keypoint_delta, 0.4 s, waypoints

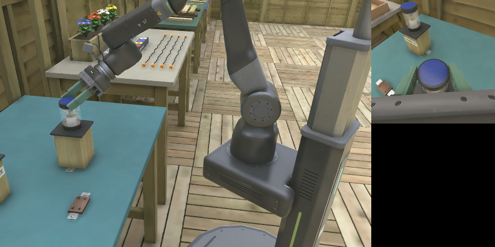R -327 416 875, -71 54 -44, -53 0 85, 56. Base. Camera 628, 2 48 88, 100 -4 0

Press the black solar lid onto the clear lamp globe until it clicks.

R500499500515501475484501524 B500500500
